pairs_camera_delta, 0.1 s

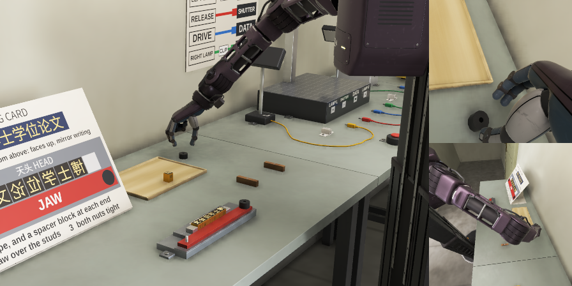R -87 -4 1936, -3 95 31, -99 0 -12, 36, tips 13 15 105, 20 64 105, 5 64 105, -8 34 55, -18 33 50. Base. Camera 1448, 3 -95 -31

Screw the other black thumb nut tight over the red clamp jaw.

position x=+0 y=+2 z=+1 grip=-1 thumb thumb_x=+0 thumb_y=-1 thumb_z=+0 index index_x=+0 index_y=+0 index_z=+0 middle middle_x=+0 middle_y=+0 middle_z=+0 ring ring_x=+0 ring_y=+0 ring_z=+0 little little_x=+1 little_y=+0 little_z=-1 | base forward=+0 left=+0 turn_left=+0.0
